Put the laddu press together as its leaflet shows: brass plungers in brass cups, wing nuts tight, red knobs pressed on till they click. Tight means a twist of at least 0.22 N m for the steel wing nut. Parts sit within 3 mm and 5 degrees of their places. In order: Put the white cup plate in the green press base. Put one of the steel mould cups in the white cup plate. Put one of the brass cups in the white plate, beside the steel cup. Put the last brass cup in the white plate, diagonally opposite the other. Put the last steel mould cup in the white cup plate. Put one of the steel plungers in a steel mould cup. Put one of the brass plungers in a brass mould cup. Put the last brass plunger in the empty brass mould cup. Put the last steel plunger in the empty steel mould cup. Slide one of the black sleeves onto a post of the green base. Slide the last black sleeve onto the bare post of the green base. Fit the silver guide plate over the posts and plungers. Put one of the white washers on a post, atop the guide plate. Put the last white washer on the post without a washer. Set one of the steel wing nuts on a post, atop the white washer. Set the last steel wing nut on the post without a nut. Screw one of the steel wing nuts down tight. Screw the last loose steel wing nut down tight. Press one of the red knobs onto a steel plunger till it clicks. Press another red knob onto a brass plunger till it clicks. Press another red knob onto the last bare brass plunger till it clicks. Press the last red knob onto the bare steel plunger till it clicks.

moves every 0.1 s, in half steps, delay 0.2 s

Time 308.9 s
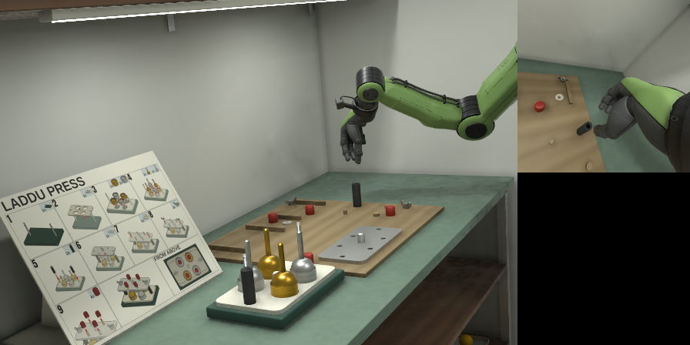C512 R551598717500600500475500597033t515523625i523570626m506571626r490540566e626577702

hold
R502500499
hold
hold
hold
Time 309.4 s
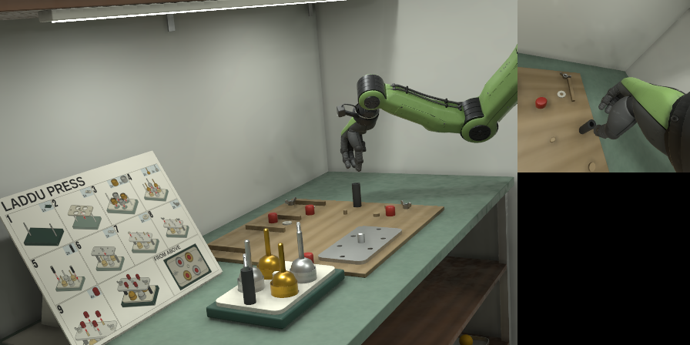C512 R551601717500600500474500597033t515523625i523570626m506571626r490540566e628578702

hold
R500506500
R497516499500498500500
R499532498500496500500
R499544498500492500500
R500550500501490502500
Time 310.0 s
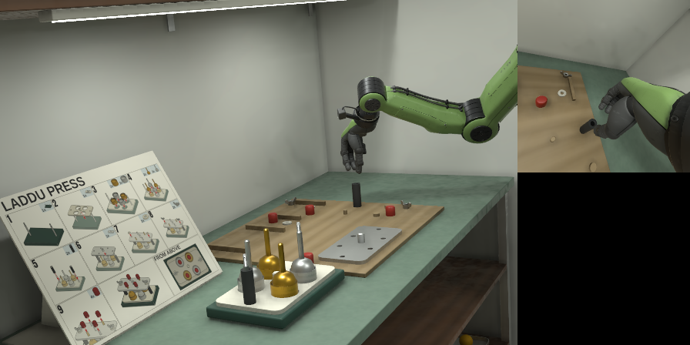C512 R551604717500600500473500596033t515523625i523570626m506571626r490540566e628578702

R500550500501488502500
R499538498500492500500
R499524498500494500500
hold
hold
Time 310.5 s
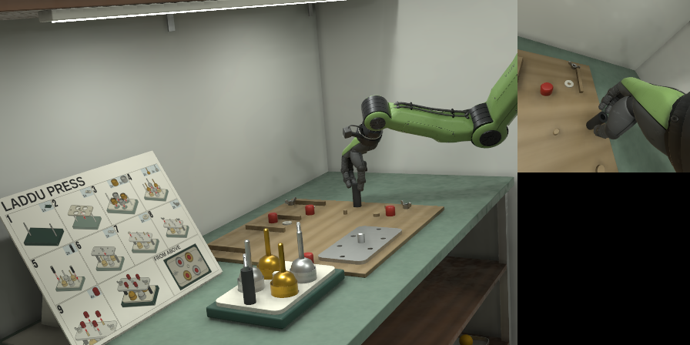C512 R551615717500600500465500594033t515523625i523570626m506571626r490540566e633581700

hold
hold
R500500500
hold
R501500502
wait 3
Rt500506500i500495500m501494500
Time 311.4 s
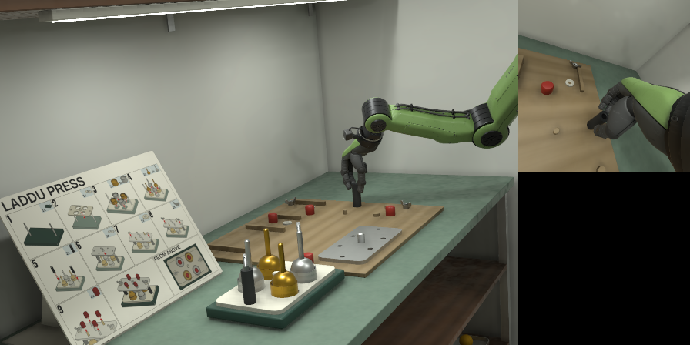C512 R551616717500600500464500593033t515523625i523570626m506571626r490540566e634582701

hold
Rt500506500i500494500m500494500
Rt500505500i500494500m500493499
Rt500505500i500494500m500493500
Rt500505500i500494500m500494500
Rt500502499i500498499m500499499
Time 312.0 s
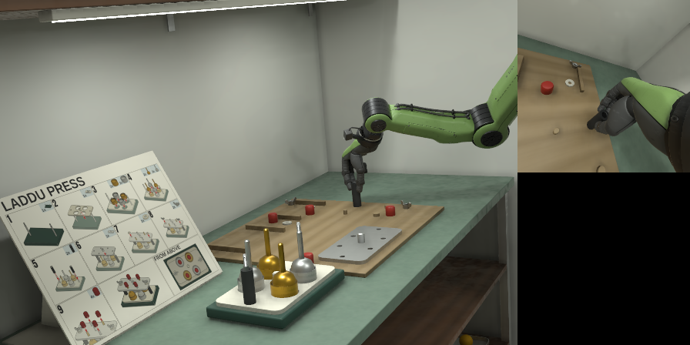C512 R551616717500600500464500593017t515530625i524563626m506562626r490540566e634582701

Rt501509497i499496498m500497498r500500499
Rt501516495i499494498m500495497r500500497
Rt502519494i499491497m499492497
R499494498r500500497
R497486499500504500500i498490496m499492496r500500497
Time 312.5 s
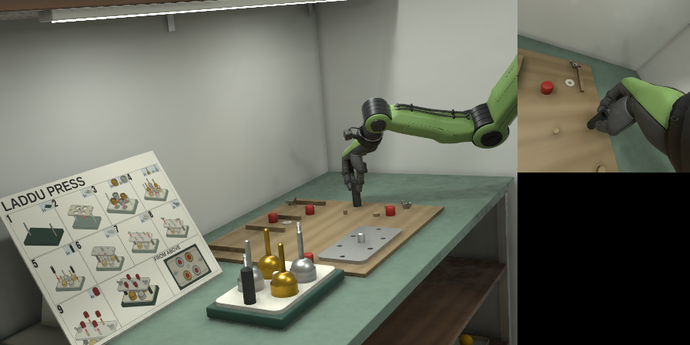C512 R551616717500600500464500593013t515532624i524561626m507560625r490540564e634582701

R496468498500508500500i498490497
R496448498500510500500m500493497r500500497
R495424491500508500500
R493406481500502500500r500501497
R487402461500488500500
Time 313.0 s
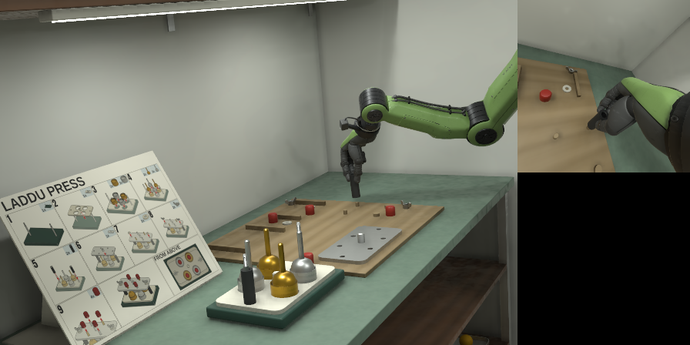C512 R551610717500600500469500595012t515532624i524561626m506559625r490541560e631580701

R480410438500468500500
R472428419500452500500r500501499
R468446410500446500500
R465460405500444500500
R465470400500444500500
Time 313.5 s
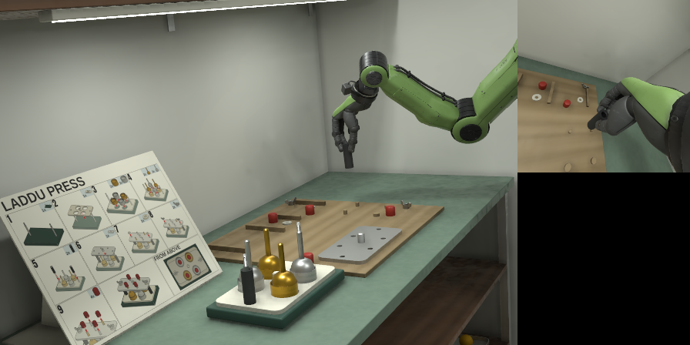C512 R546585702499600500447500585012t515532624i524561626m506559625r490542557e621577697

R462478395500444500500
R461482389500444500500
R460486384500444500500
R458488381500444500500
R455492376500446500500
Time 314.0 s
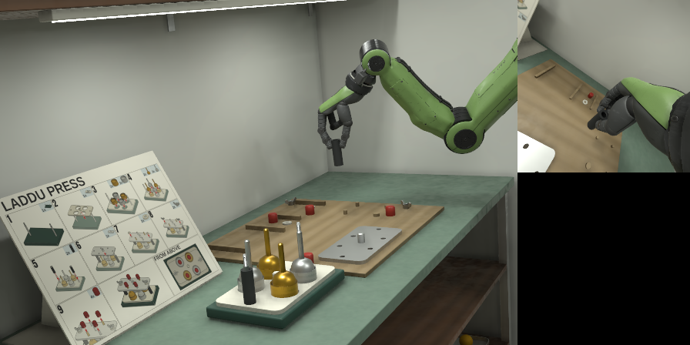C512 R536579675500600500412500548012t515532624i524561626m506559625r490542556e612579680

R456494373500448500500
R456494373498450501500
R457496375498452501500
R457498375498456501500
R457500375498458501500
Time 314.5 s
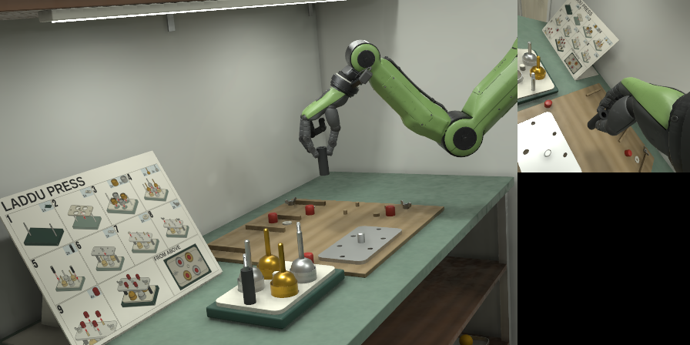C512 R524577644500600500400500502012t515532624i524561626m506559625r490542556e604577656

R456502373498462501500
R457504375498466501500
R460506384498472501500
R466510397498476501500
R474516420498484501500
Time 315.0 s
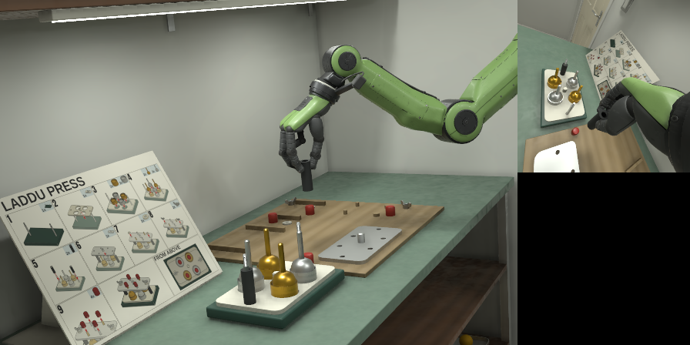C512 R513577611500600500406500467012t515532624i524561626m506559625r490542556e597566636

R482522446498490501500
R489526469i498489496r500501499
R496526489500498500500
R502520499
hold
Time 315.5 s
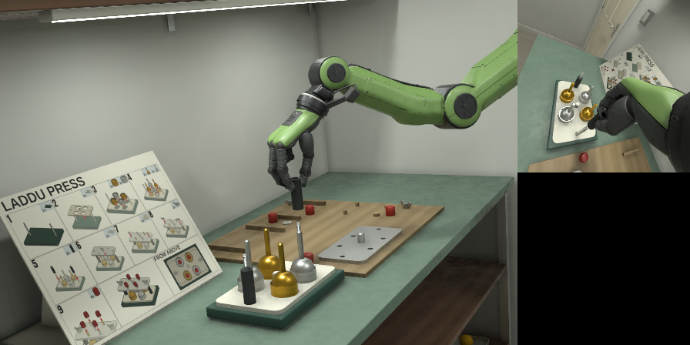C512 R508582595500600500410500456012t515532624i524561626m506559625r490543556e594557628

hold
R500500500
hold
hold
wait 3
R498500501
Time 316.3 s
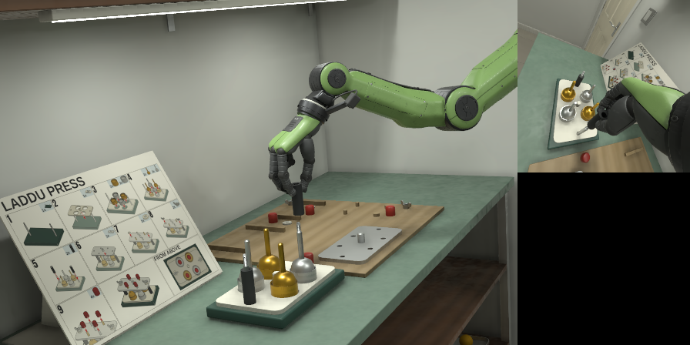C512 R508584595500600500410500456012t515532624i524561625m506559625r490543555e595558628

hold
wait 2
R501500502498502501500
R499504503
R498508504497506502500
R498508504495508503500
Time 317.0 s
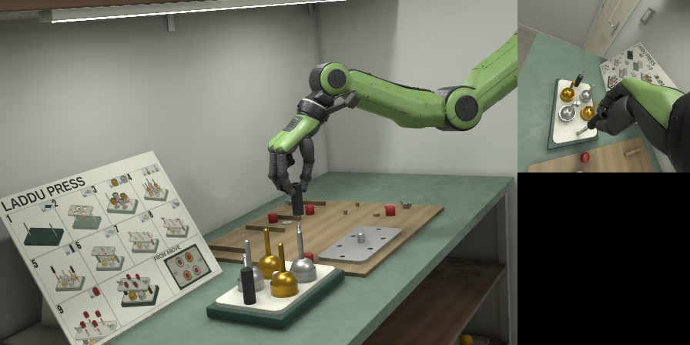C512 R508584595500600499410500457012t515532624i524561625m506559625r490543555e595558628

R499510505495508503500
R500510504497506502500
R499510503498504501500
R500508500
R500510500
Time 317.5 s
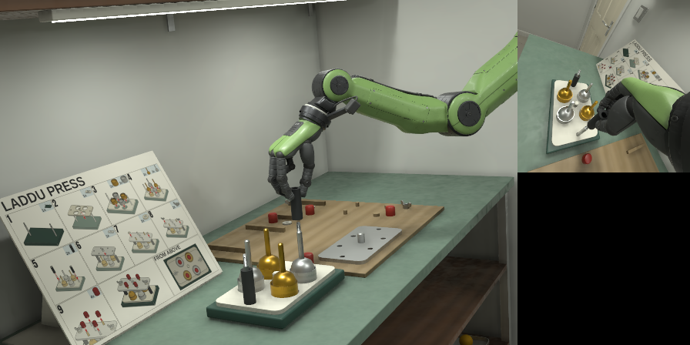C512 R507587596498600495408496462012t515532624i524561625m506559625r490543555e596561629

R502510499
R500510500
R500510500
R500508500
hold
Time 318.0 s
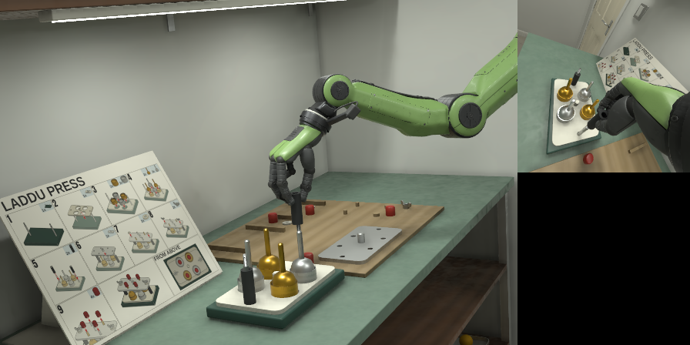C512 R507589597498600495408496462012t515532624i524561625m506559625r490543555e597562629

hold
hold
R500506500t503518494i497489496m500494498
R499514498
R500528500
R502542499500502500500
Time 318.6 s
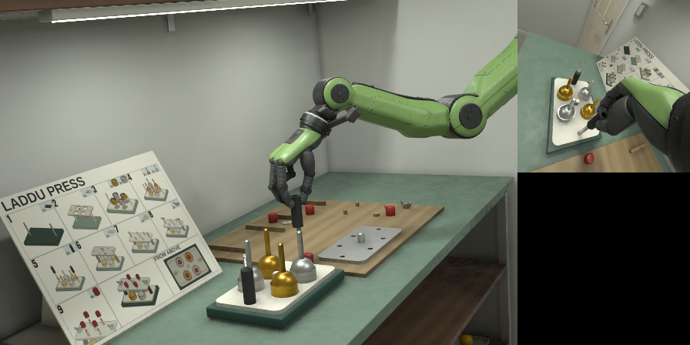C512 R507591597498600495408496462012t515532624i523561625m506559625r490543555e597563629

R502558499
R502566499500502500500
R500560500500502500500
R500550500
R500534500
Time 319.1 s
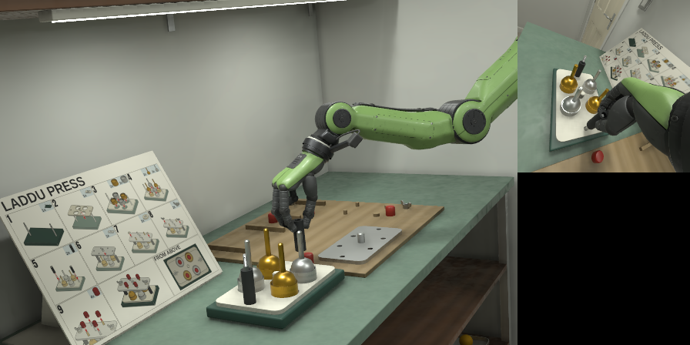C512 R507604596498600495407497463012t515532624i523561625m506559625r490543555e599566630

R500522500
hold
R500502500
hold
hold
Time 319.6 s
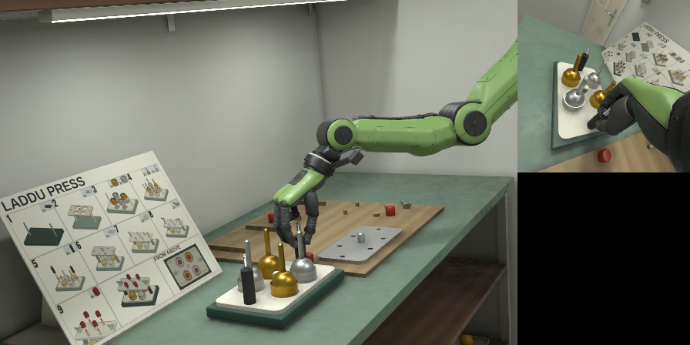C512 R507611596498600495407496464012t516532624i523561625m506559625r490543555e600567630

Rt501509498i499494499m500497499
R500496500t499500500i500499500m500499500
R500494500t500499500i500501500m500502500
R500492500t500498500i500503500m500503500
R500484500t500497500i500504500m500504500
R500474500t500493500i500507500m500509500r500499502
R500456500t500495500r500499505
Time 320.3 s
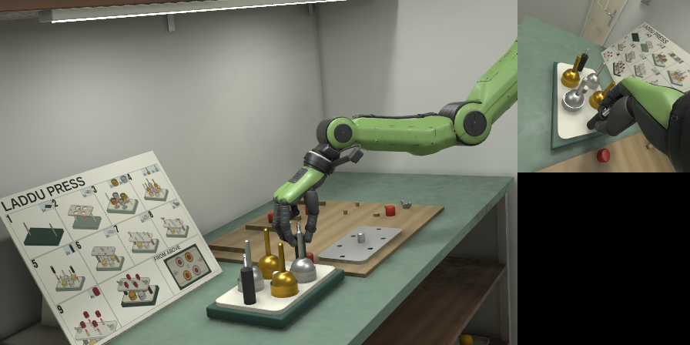C512 R507609596498600495407497464018t515529625i523564626m506561626r490543555e600567630

R503442501r500499506
R509436508r500499505
R522440522r500499505
R543456547502502499500r500499504
R564474569503506498500r500499503
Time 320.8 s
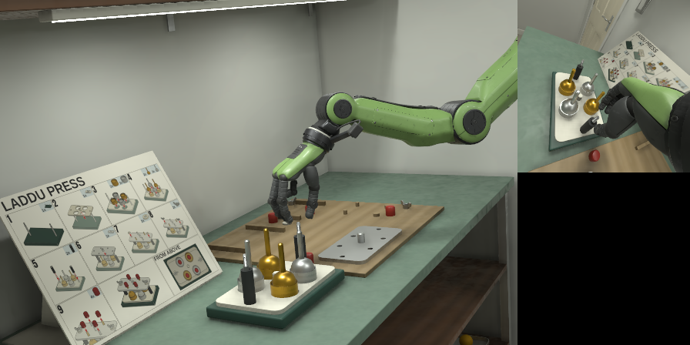C512 R508596598498600495407496463031t515524625i523570626m506570626r490541562e599566630

R579488588502512496500
R588498595502516496500
R591510597504518495500
R588522595505520497500
R573540582503520498500
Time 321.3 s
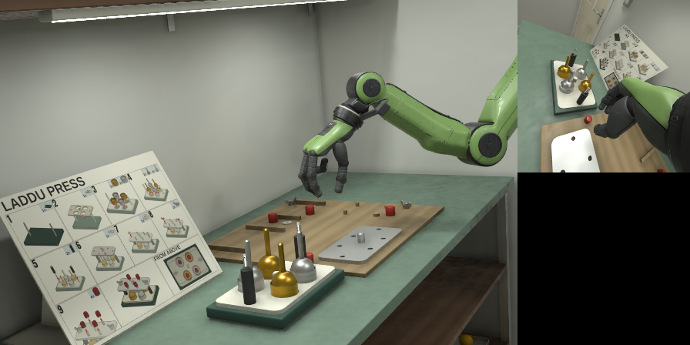C512 R525591615498600497404497471031t515524625i523570626m506570626r490540566e610580637

R558556564502518496500
R535568540502512496500
R516568519
R504552507
R501534502
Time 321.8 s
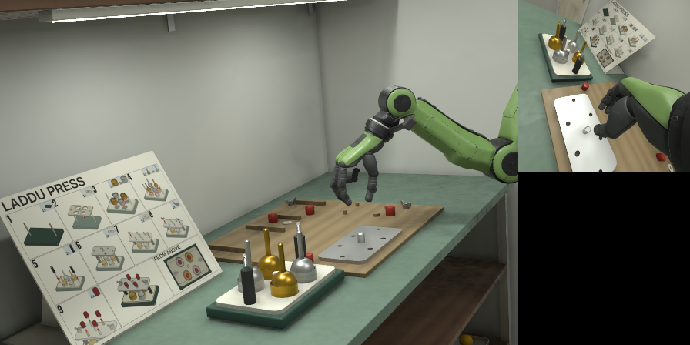C512 R542604634500600499401500486031t515524625i523570626m506570626r490540566e626593648

R501516502
hold
hold
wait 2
R500506500
R500516500
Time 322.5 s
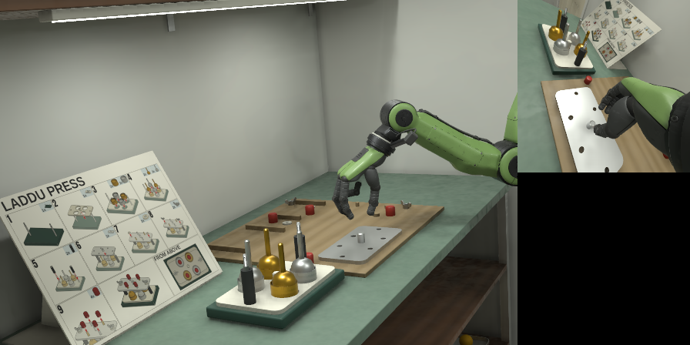C512 R543610634500600500401500487031t515524625i523570626m506570626r490540566e630595650

R500530500
R500542500
R500548500
R498548501
R498536501
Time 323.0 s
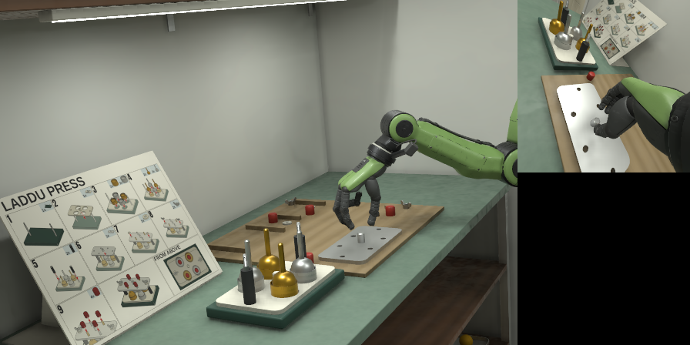C512 R543616634500600500401500487031t515524625i523570626m506570626r490540566e632596650

R500522500
R500510500
hold
hold
hold
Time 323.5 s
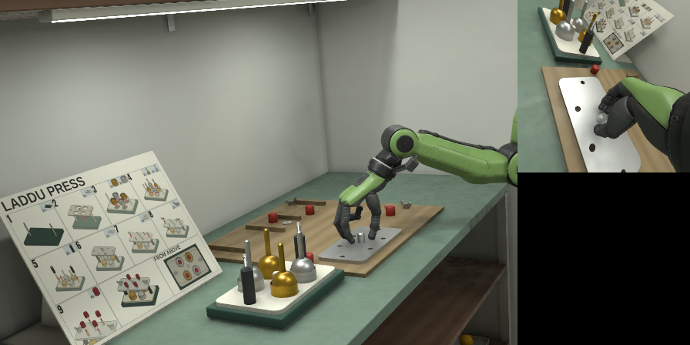C512 R542624634500600500401500487031t515524625i523570626m506570626r490540566e635597650

Rt500506500i501493500m500494500
hold
Rt500506499i500492499m500494499
Rt500505499i500492499m500494499
Rt500504500m500495500
Ri500495500m500496500
Ri500495500m500496500
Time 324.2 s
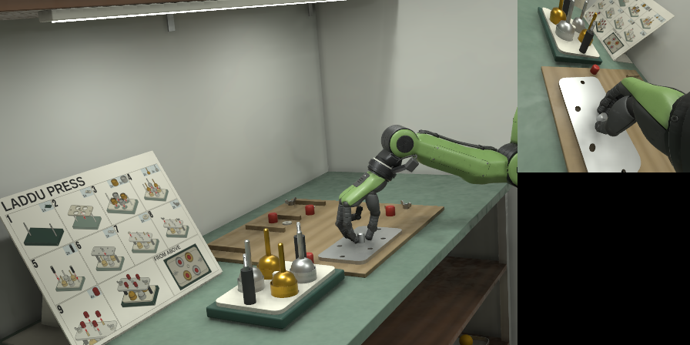C512 R542624634500600500401500487015t515531624i524560625m506562625r490540566e635597650

Rt500499500i499500500m500495500
Rt500505499i499498499m500499499
R502500499t501513496i498495498m500497498r500500498
Rt501515495i499493497m500496497r500500497
Rm499495498r500500497
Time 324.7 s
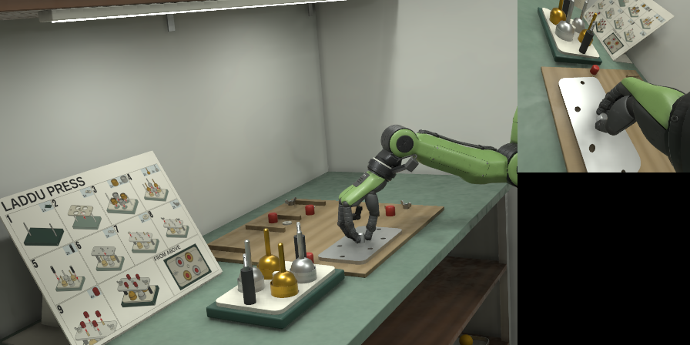C512 R542624634500600500401500487010t515532625i524557626m506558626r490540566e635597650

R499496498i499492497m499494497r500500497
R497490499i498493498r500500497
R497476499r500500497
R498460501t502514496m500492497r500500497
R498444501t502516495i498492497m500491496r500501497
